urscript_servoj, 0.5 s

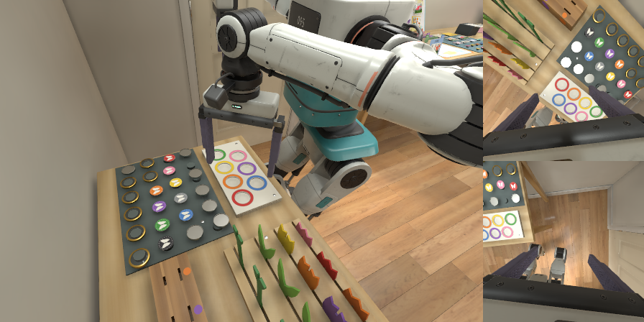R joints 116 40 -88 117 -64 97 -101, 349 -135 1030, 0 0 -100, 0 -100 0, 128. L joints 107 71 -97 121 -80 95 -67, 371 311 937, 0 0 -100, 89 -46 0, 128. Torso joints 309. Base. Camera 445 686 1285, -15 -73 -67, -98 18 2
servoj([2.0271, 0.6948, -1.5413, 2.0466, -1.1091, 1.6870, -1.7562]) # right
rq_move(0) # right
servoj([1.8697, 1.2411, -1.6907, 2.1157, -1.4012, 1.6618, -1.1750]) # left
rq_move(0) # left
set_torso([0.309])
set_base([0.000, 0.000, 0.0000])

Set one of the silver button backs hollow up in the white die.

servoj([2.0237, 0.6920, -1.5435, 2.0414, -1.1123, 1.6866, -1.7594]) # right
servoj([1.8684, 1.2442, -1.6905, 2.1160, -1.4034, 1.6612, -1.1777]) # left
set_base([0.020, -0.001, -0.0381])
